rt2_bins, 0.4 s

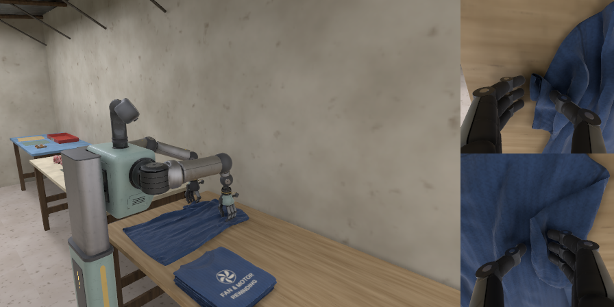R 629 -72 23, 0 0 -100, 1 -100 0, 36, tips 0 -28 145, 23 26 146, 0 26 146, -23 26 146. L 640 244 20, 1 -1 -100, -1 -100 1, 42, tips 0 30 145, 23 -29 146, 0 -30 147, -23 -29 146. Base. Camera -483 -1174 804, 70 67 -24, 70 -72 1

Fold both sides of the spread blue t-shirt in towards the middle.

0 128 128 129 128 128 128 181 128 128 128 128 129 129 128 128 128 128 128 128 128 128 128 128 128 128 180 128 125 128 128 129 128 128 130 127 128 129 128 128 128 128
